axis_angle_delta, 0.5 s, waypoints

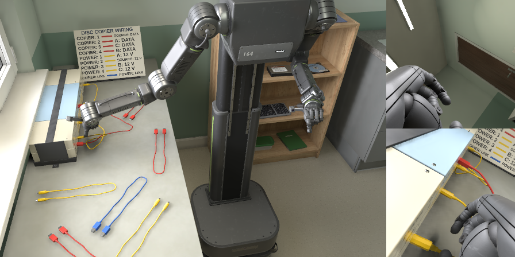R -53 -689 860, -2 -25 -97, -100 6 0, 13, tips 14 21 90, 14 58 91, 5 36 62, -9 34 56, -18 33 50. L 335 105 1054, 83 -27 -49, -37 40 -84, 13, tips 14 -21 90, 15 -58 91, 5 -36 63, -9 -34 55, -18 -33 50. Base. Camera 1162 -469 1783, -77 16 -62, 19 98 1

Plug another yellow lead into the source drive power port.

right position: 0.2 4.1 7.1; rotation: -0.04 0.60 0.80 2.4; gripper: 1.3; thumb: 0.0 0.0 0.0; index: 0.0 0.0 0.0; middle: 0.0 0.0 0.0; ring: 0.0 0.0 0.0; little: 0.1 0.0 -0.1
left position: 0.1 0.0 0.8; rotation: -1.00 0.10 0.02 0.1; gripper: 1.3; thumb: 0.0 0.0 0.0; index: 0.0 0.0 0.0; middle: 0.0 0.0 0.0; ring: 0.0 0.0 -0.1; little: 0.0 0.0 0.0
base: 0.0 0.0 0.0
